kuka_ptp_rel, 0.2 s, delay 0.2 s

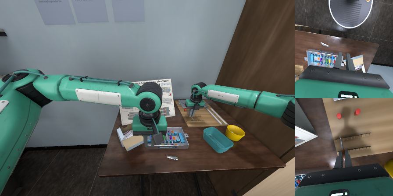R joints 103 45 -110 81 -80 81 -146, 683 -342 835, 1 0 -100, -1 -100 0, 7. L joints 109 17 -88 118 109 -88 101, 388 -22 952, 0 0 -100, 1 100 0, 14. Torso joints 482. Base. Camera 146 -5 1298, 86 -3 -50, -4 -100 0

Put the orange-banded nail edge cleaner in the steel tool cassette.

R: PTP_REL {A1 0.61, A2 -0.01, A3 0.48, A4 8.30, A5 -1.09, A6 -0.49, A7 8.34}
R: GRIP(0.0)
